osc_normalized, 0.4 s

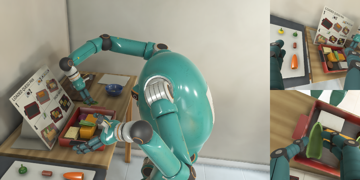R 410 24 120, -45 -10 -89, -41 91 10, 26, tips 0 -21 145, 12 21 146, -12 22 147. L 271 476 254, 86 -35 -37, -19 -89 41, 126, tips 0 75 145, 12 -74 147, -12 -74 147. Base. Camera 2 1232 824, 12 -89 -45, -99 -16 3

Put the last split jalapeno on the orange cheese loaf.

[-0.110, 0.351, -0.045, -0.002, 0.000, -0.246, 0.83, 0.000, 0.000, 0.000, 0.000, 0.000, 0.000, 0.000, 0.000, 0.000, 0.000, 0.000, 0.000, 0.000, 0.000, 0.000, -1.00, 0.000, 0.000, 0.000, 0.000, 0.000, 0.000, 0.000, 0.000, 0.000, 0.000, 0.000, 0.000]
